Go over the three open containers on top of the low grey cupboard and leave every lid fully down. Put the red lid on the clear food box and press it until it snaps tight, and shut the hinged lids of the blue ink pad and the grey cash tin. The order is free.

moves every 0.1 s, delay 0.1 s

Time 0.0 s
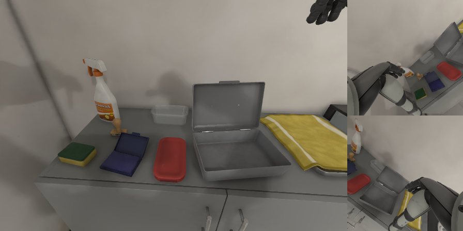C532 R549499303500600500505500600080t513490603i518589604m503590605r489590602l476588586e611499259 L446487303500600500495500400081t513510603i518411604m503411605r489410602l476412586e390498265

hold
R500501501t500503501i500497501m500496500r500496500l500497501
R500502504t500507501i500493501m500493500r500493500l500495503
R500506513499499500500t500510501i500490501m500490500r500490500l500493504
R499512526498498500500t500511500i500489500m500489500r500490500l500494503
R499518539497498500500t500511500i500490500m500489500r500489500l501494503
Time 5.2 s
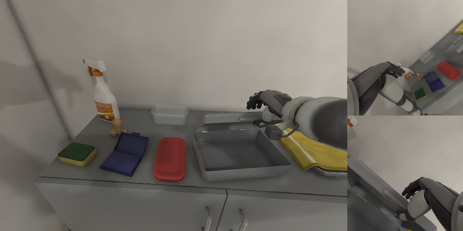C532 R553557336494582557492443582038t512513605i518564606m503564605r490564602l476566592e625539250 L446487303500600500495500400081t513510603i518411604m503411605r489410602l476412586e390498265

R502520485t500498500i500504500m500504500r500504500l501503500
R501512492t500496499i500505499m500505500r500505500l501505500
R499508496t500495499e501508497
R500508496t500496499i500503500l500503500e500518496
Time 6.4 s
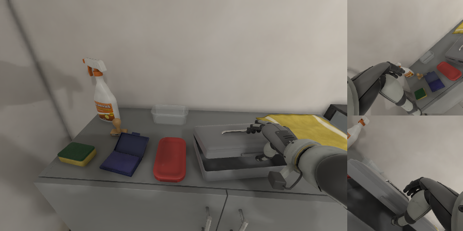C532 R554572328493582556491443582061t513501605i518574606m503574605r489575602l477575592e613584237 L446487303500600500495500400081t513510603i518411604m503411605r489410602l476412586e390498264

R502512493t500502500l500502499e455552484
R501510494500501499500l500502499e463536487
R501507493t499504500e475523489
R501504491t499505500e485514489
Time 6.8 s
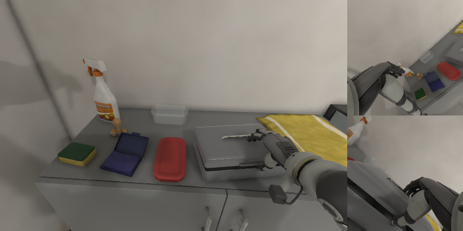C532 R554577325494582557491443582063t513500604i518575605m503575605r489576602l477575592e597601230 L446487303500600500495500400081t513510603i518411604m503411605r489410602l476412586e390498264

R500503492t499506500e492507491
R500502495t500502500e497503494
Re499501498
Rt500499500
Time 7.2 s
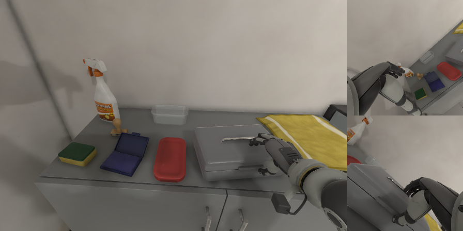C532 R555577322494582557491443582058t513504604i518575605m503575605r489576602l477575592e595603228 L446487303500600500495500400081t513510603i518411604m503411605r489410602l476412586e390499265

hold
R500500500t500499500
Lt500499500i500501500m500501500r500502500l500501501
R500499500 L501502501t500496501i500504501m500505500r500505500l500503502
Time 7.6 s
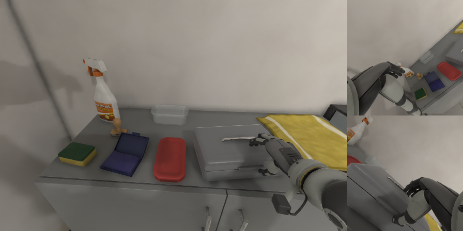C532 R555577322494582557491443582059t512504604i518575605m503575605r489576602l477575592e595603228 L446487303500600500495500400081t513510603i518412605m503411605r489411602l476413586e390498265

R499496500 L501505504499501500500t500492501i500508501m500508500r500508500l500506503
R499488501496501500500e511489518 L503514511496502500500t500490501i500510501m500510500r500510500l500508504
R499478501492501500500e522476534 L505525518494503500500t500489500i500511500m500511500r500511500l500508504
R503468500487500500500e531459547 L508536526492505500500t500489500i500510500m500511500r500511500l500507503
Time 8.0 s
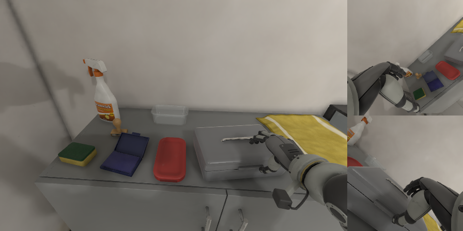C532 R554572323495585552492448585059t512504604i518575605m503575605r489576602l477575592e600598235 L447493307500600495492495400065t513500605i518422606m503421605r490422602l476420590e390501267

R507461496482500499500t500499500i500501500m500501500r500501500e530448552 L509542530490506499500t500489500i500511500m500511500r500511500l500508502
R515457486480500498500t500495500i500504500m500505500r500504500l500506498e533438541 L510545533490506499500t500489500i500511500m500511500r500511500l500510501
R521457476480500498500t500492500i500508500m500508500r500508500l500508497e538431520 L510545533490506500500t500497500i500501500m500502500r500505500l500507500
R525458469481500499500t500490500i500509500m500510500r500510500e541426500 L511546532490506500500t501486498i500505499m500503499r500505500l500506500
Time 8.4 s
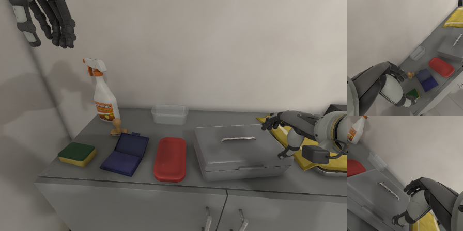C532 R560556316498596527491473596067t512499604i518580606m503580605r489580603l477579590e614573252 L451512320500598480483480403042t513488605i518434606m503433605r490434602l477432592e391509273

R526459468482500499500t500490499i500510499m500510500r500510500l499509496e536426487 L511545533489506500500t499500500i500502500m500502500r500502500l500499500
R523464470484499499500e526439483 L510546533489506501500t500497500i500505500m500505500r500504500l500502500
R519470475487499500500e515455485 L511546533490506501500t500501500i500503500m500504500l500503500
R512481484491500500500e508473490 L511547533490506501500t501490498i500505499m500502499
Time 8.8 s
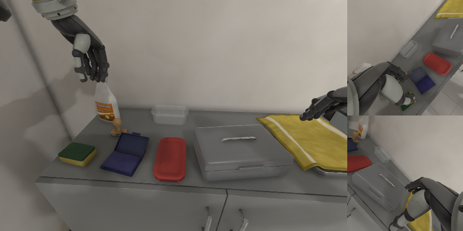C532 R570540303500600504490496599080t512490603i518588605m503589605r489590603l476586587e626547246 L455531334497593464475464410035t513484604i518437605m503437605r490438602l477434592e397516282

R506490493e504485494 L511545533490506501500t500500501i500501500m500501500l500500499
R502497498e502494497 L511546532490506502500t500497500i500502500m500501500l500501500
R501500500499499500500e500499500 L512547533490506502500t499504501i500499501m500501501
Re500500500 L511546533491506502500
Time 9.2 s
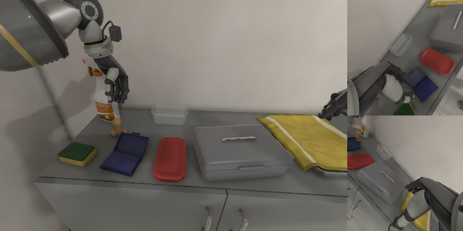C532 R572538301500600500490500600080t512490603i518588605m503589605r489590603l476586587e627543244 L460551348491586450468450419030t513481604i518440605m504438605r490438602l477436592e408523292

L510544531491506502500i500499500
L509540528492505502500t500501500
L509533524493504502500
L505520515496503502500
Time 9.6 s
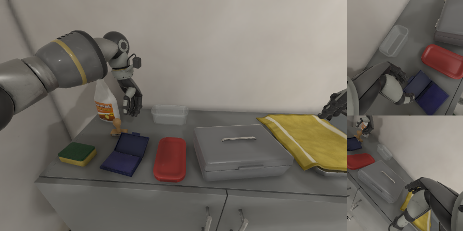C532 R572538301500600500490500599080t512490603i518588605m503589605r489590603l476586587e627543244 L463568359485579440463440429032t513483604i518439605m504438605r490438602l477436592e426530300

L502509506
L500503502500500500500
R499500500
hold
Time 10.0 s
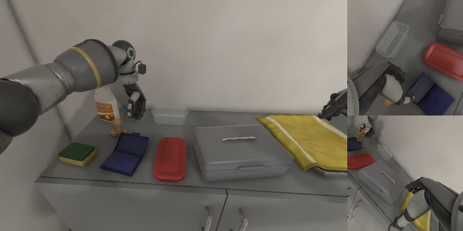C532 R572538301500600500490500599080t512490603i518588605m503589605r489590603l476586587e627543244 L464570361484578439463438431032t513483604i518439605m504438605r490438602l477436592e429531302

hold
R500500500
L500500500
hold
R500501501
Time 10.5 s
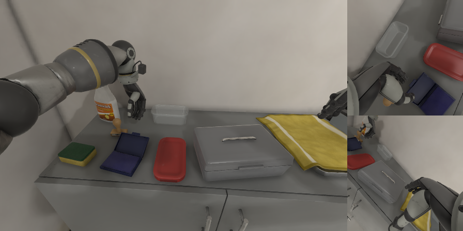C532 R572538301500600500490500599080t512490603i518588605m503589605r489590603l476586587e627543244 L464570361484578440463438430032t513483604i518439605m504438605r490438602l477436592e429531302

hold
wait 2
L500505500
L500511500
L499519499
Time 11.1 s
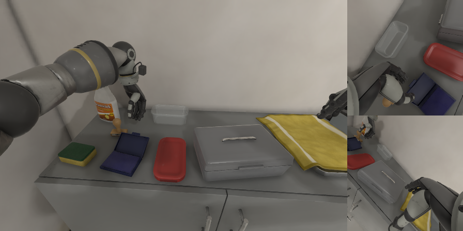C532 R572538301500600500490500599080t512490603i518588605m503589605r489590603l476586587e627543244 L464574361484578440463438430032t513483604i518439605m504438605r490438602l477436592e429532302

L499524499500501500500
L499526498
L499524497t500498500i500501500m500502500r500502500l500501500e496509499
L497519494t500497500m500501500l500503500e491506498
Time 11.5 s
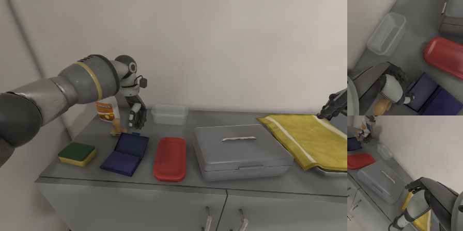C532 R572538301500600500490500599080t512490603i518588605m503589605r489590603l476586587e627543244 L464583360483578439462438431032t513483604i518439605m504439605r490439602l477436592e427537301

L497513492500500500500t501492499i500504500m500502500r500506500l500506500
L497511490t500498500i500502500m500503500r500502500l500502500
L497508491t500496500i500505500m500505500r500504500l500503500
L498505493t499500500i500501500m500501500l500503500
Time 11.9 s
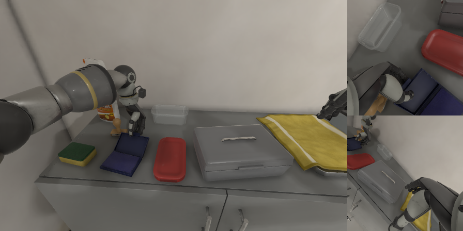C532 R572538301500600500490500599080t512490603i518588605m503589605r489590603l476586587e627543244 L462588357483578439463438431023t513478604i518442605m504442605r490443602l477440592e422539299

L499503495t500494499i500503499m500501499
Lt500499500i500502500m500502500
Lt500498500m500502500
Lt500496499i500503500m500503500
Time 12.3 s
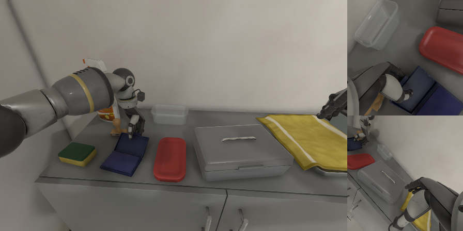C532 R572538301500600500490500599080t512490603i518588605m503589605r489590603l476586587e627543244 L462589355483578439463438431017t513474604i518446605m504445605r490445602l477443592e421540299

Lt500499500i500501500r500503500l500504500
Lt500497500i500504500m500505500r500505500l500505500
Lt500499501i500504500r500505500l500506500
Lt500498501i500504500m500505500r500505500l500506500
Lt500497500i500505500m500505500r500505500l500506500
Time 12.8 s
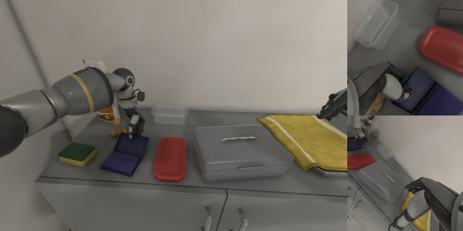C532 R572538301500600500490500599080t512490603i518588605m503589605r489590603l476586587e627543244 L462589355483578439462438431010t513472604i518449605m504450605r490450602l477450592e421540299

Lt500496500i500505500m500505500r500505500l500506500
Lt500495500i500505500m500505500r500505500
Li500506500m500505500r500505500
Lt500495500m500504500
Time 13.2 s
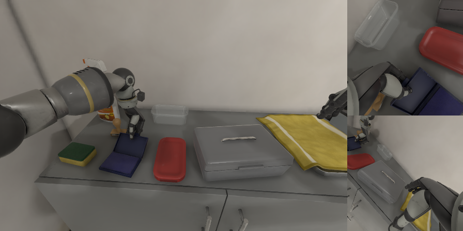C532 R572538301500600500490500599080t512490603i518588605m503589605r489590603l476586587e627543244 L462589355483578439462438431001t513468605i518454606m504456606r490456602l477455592e421540299

Lt500497499i500503499m500500499r500504500l500503500
Lt501491497i499505498m500500499
Lt501486494i499507496m500501498
L499498499501500500500t501484494i500505497
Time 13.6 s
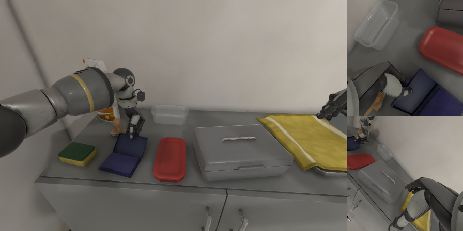C532 R572538301500600500490500599080t512490603i518588605m503589605r489590603l476586587e627543244 L462589355483578439463438431000t513469605i517456606m504457604r490460603l477458592e421540299

L498494496504500499500t501486495
L498491494508500497500t501489496m500502499r501504498
L498490493513500496500t500491497i499507497m500503499
L498491492516500495500
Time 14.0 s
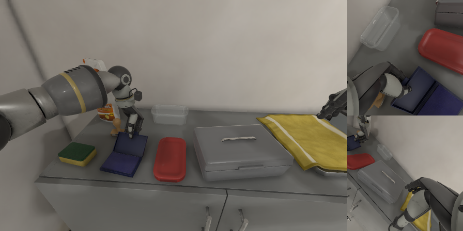C532 R572538301500600500490500599080t512490603i518588605m503589605r489590603l476586587e627543244 L461585353486586452460450423000t513466604i518454605m503456604r490459603l477458592e413539295

L497492491517500494500
L497493490517500494500
L497494490518500495500
L497495490518500495500e472499478
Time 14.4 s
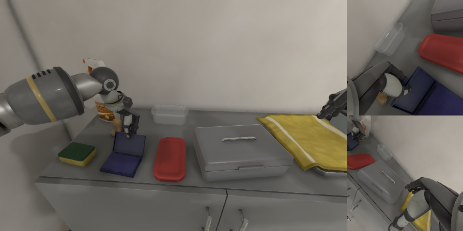C532 R572538301500600500490500599080t512490603i518588605m503589605r489590603l476586587e627543244 L460583350493597476458475413000t513467604i517454605m503457604r490460602l477458592e399540286

L497495490517500494500
L497495490517500494500
L497497489517500494500
L497497489517500495500
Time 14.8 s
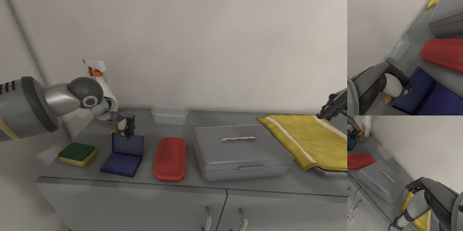C532 R572538301500600500490500599080t512490603i518588605m503589605r489590603l476586587e627543244 L460581347500600499457499410000t513467604i517454605m503457604r490460602l477458592e389541276

L497498489517500495500
L497499488517500494500r500501499
L496500488517500494500
L496501489517500495500
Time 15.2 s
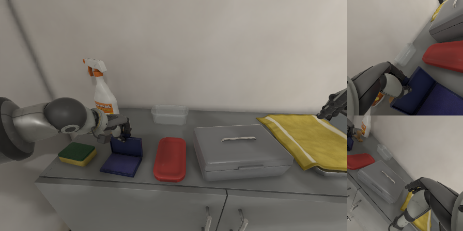C532 R572538301500600500490500599080t512490603i518588605m503589605r489590603l476586587e627543244 L459580343507597524458525413000t513467604i517454605m503457604r490460602l477458592e381544266

L497503489517500495500
L497506488517500494500
L496509487517500494500
L496511487514500496500
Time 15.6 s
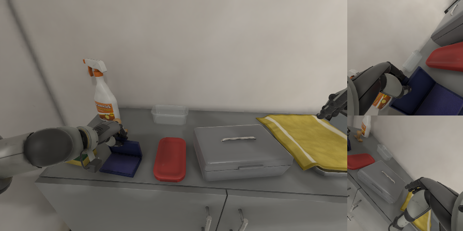C532 R572538301500600500490500599080t512490603i518588605m503589605r489590603l476586587e627544244 L457581338514585551461552424000t513465604i517454605m503457605r489460602l477458592e376548256

L496513488508500498500
L497512493t499492497i500508497m501504498
L498508498
hold
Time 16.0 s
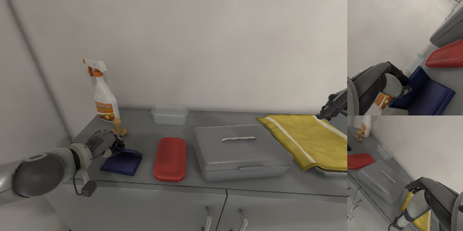C532 R572538301500600500490500599080t512490603i518588605m503589605r489590603l476586587e627544244 L457584335515582555461556427000t514466604i518454605m504457604r490460602l477458592e375550251

hold
hold
L500500500500500500500
hold
hold
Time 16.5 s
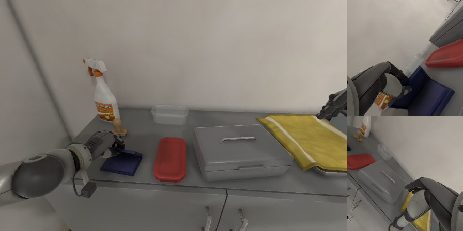C532 R572538301500600500490500599080t512490603i518588605m503589605r489590603l476586587e627543244 L457583334516581556461557428000t514466604i518454605m504457604r490460602l477458592e374550251

hold
Lt498492497i499507498m500503499r500501500
L499503501t499496499i500503499m500501499r500501500
L499505502t500501500i500499500m500499500r500499500
L499505502499499500500l500499500
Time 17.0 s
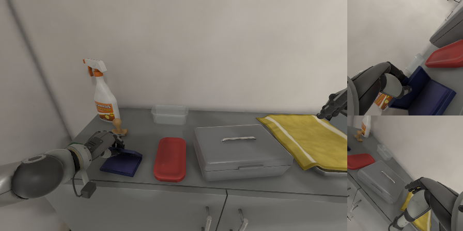C532 R572538301500600500490500599080t512490603i518588605m503589605r489590603l476586587e627543244 L456584335516582556461557428000t514467604i518453606m504456604r489460602l477458592e375550251

Lt500501500i500499500m500499500
Li500499500m500499500r500499500l500498500
Lt500502500i500498500m500498500r500498500l500497500
L500501500t500506499i500494499m500493500r500493500l500494500
Lt499511500i500492500m500490501r500490500l500487500
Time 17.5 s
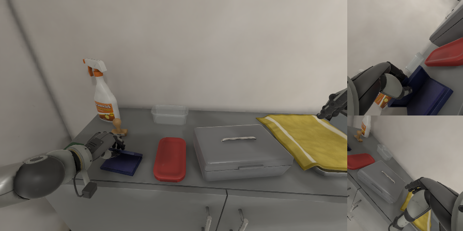C532 R572538301500600500490500599080t512490603i518588605m503589605r489590603l476586587e627543244 L456585335515582555462556427004t514469604i518451606m504454604r489458602l477456592e375550251

Lt499511500i500490500m500488501r500487500l499485500
Lr500491500l500488500
Lm499495500r500491500l500493500
hold
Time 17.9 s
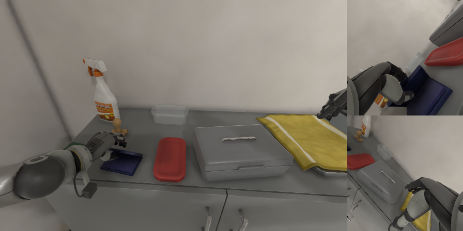C532 R572538301500600500490500599080t512490603i518588605m503589605r489590603l476586587e627543244 L456585335515582555462556427026t513480604i518441605m504442605r489445602l477441592e375550251

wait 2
Li499500500
hold
L500500499
hold
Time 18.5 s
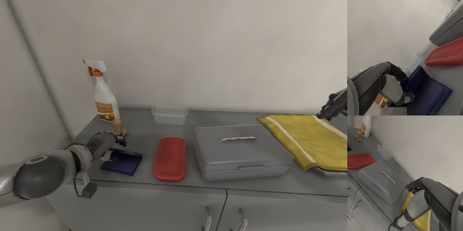C532 R572538301500600500490500599080t512490603i518588605m503589605r489590603l476586587e627543244 L456585335515582555462556427028t513481604i517440605m503441605r489440602l477439592e375550251

L499501499
hold
L499499499499498500500
L499497497498495501500t500501500i500499500m500499500r500499500l500498500
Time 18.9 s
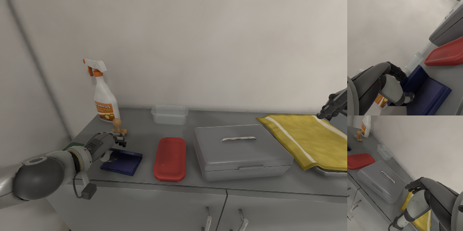C532 R572538301500600500490500599080t512490603i518588605m503589605r489590603l476586587e627543244 L456585334515582555463556426028t513481604i517440605m503441605r489440602l477439592e375550251

L499498494494493501500t500504500i500496500m500495500r500495500l500495500
L498500491489493501500t500501500i500499500m500499500r500499500l500499500
L498502490486493502500t500503500i500497500m500497500r500497500l500497499
L498504489484495502500t500506500i500494500m500495500r500495500l500495499
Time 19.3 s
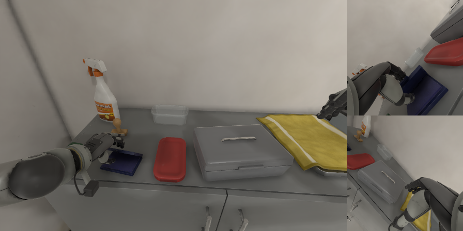C532 R572538301500600500490500599080t512490603i518588605m503589605r489590603l476586587e627543244 L455585331508589544470544416033t513483604i517438605m503438605r489438602l477436592e375549253

L499505490482496502500m500493500r500493500l500493500
L498504491482495502500t500501500i501500500m500499500r500499500l499500500
L499504492482495503500t500501500i500499500m500499500r500499500l500499500
L499503492482496503500t500504500i500496500m500496500r500496500l500497500
